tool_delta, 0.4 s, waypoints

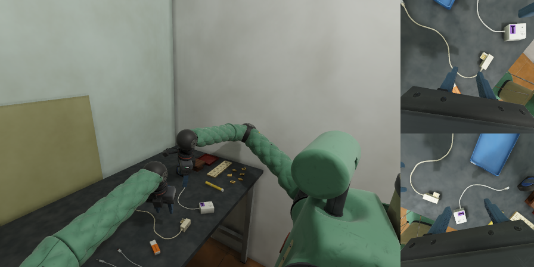R -70 516 862, -9 98 18, -23 -20 95, 76. L -134 573 712, 9 95 29, 99 -5 -14, 44. Camera 689, 1 33 95, 100 -2 0

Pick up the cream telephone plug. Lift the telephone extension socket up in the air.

R415446603524467504500 L492564562492512538500
